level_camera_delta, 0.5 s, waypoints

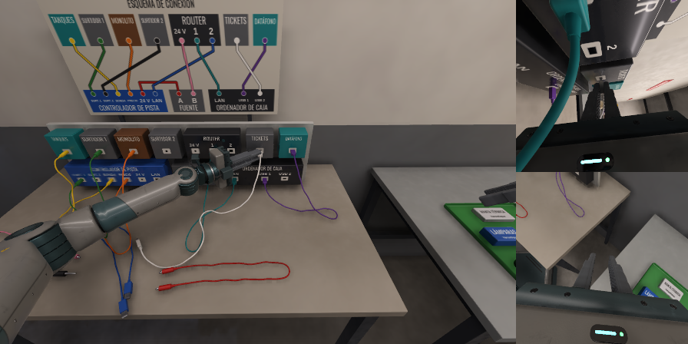R 549 346 374, -33 82 47, 82 0 58, 30. L -4 400 652, 81 0 58, 0 -100 0, 9. Base. Head 0 36. Camera 590, 0 59 81, 100 0 0

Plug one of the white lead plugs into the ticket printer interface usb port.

R500500500 L501499508500500500491 B500500500
